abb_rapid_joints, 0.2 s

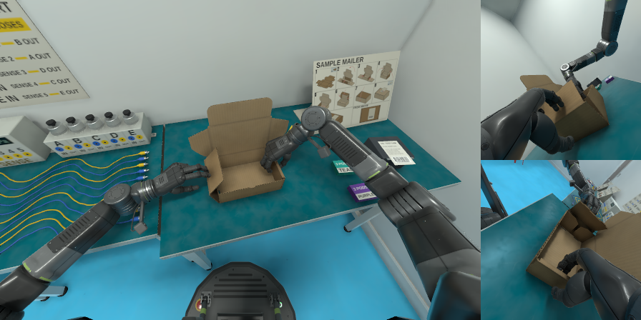R joints 56 32 -49 85 85 -86 -64, 485 -128 48, 4 -4 -100, -21 98 -5, 25, tips 15 27 125, 24 67 125, 6 67 125, -9 40 66, -21 39 60. L joints 7 50 -25 108 141 -34 -101, 412 131 73, 38 -70 -61, -23 56 -79, 60, tips 15 -9 124, 24 -85 125, 6 -84 125, -10 -40 66, -22 -39 60. Torso joints 238. Base. Head 0 47. Camera 113 1 569, 61 0 -79, 0 -100 0
T_ROB_R: MoveAbsJ [56.2,32.1,-48.9,84.8,85.4,-85.6,-63.8], vmax, fine, tool0;
T_ROB_R: g_MoveTo 25.0;
T_ROB_R: Set_thumb [14.7,26.9,124.5];
T_ROB_R: Set_index [23.6,66.7,125.2];
T_ROB_R: Set_middle [5.8,67.0,124.8];
T_ROB_R: Set_ring [-9.4,39.9,65.8];
T_ROB_R: Set_little [-21.0,38.7,59.8];
T_ROB_L: MoveAbsJ [7.1,50.1,-25.1,108.0,141.4,-34.2,-100.8], vmax, fine, tool0;
T_ROB_L: g_MoveTo 60.4;
T_ROB_L: Set_thumb [14.8,-9.1,124.2];
T_ROB_L: Set_index [23.8,-85.0,125.0];
T_ROB_L: Set_middle [6.2,-84.0,125.2];
T_ROB_L: Set_ring [-9.7,-40.4,65.8];
T_ROB_L: Set_little [-21.6,-39.3,59.5];
Set_torso [238.3];
Set_base [0.0,0.0,0.0];
Set_head [0.0,47.0];

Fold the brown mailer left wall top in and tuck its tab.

T_ROB_R: MoveAbsJ [56.2,31.4,-49.6,83.2,85.3,-86.2,-64.2], vmax, fine, tool0;
T_ROB_R: g_MoveTo 24.5;
T_ROB_R: Set_thumb [14.8,27.0,124.5];
T_ROB_R: Set_index [23.7,66.9,125.3];
T_ROB_R: Set_middle [5.9,67.0,124.8];
T_ROB_R: Set_ring [-10.1,41.9,72.4];
T_ROB_R: Set_little [-20.7,38.7,59.7];
T_ROB_L: MoveAbsJ [7.3,49.9,-25.2,107.5,141.3,-34.4,-100.9], vmax, fine, tool0;
T_ROB_L: g_MoveTo 60.3;
T_ROB_L: Set_thumb [14.8,-9.2,124.2];
T_ROB_L: Set_index [23.2,-85.8,124.5];
T_ROB_L: Set_middle [6.3,-83.8,125.3];
T_ROB_L: Set_ring [-9.7,-40.4,65.3];
T_ROB_L: Set_little [-21.4,-39.3,59.1];
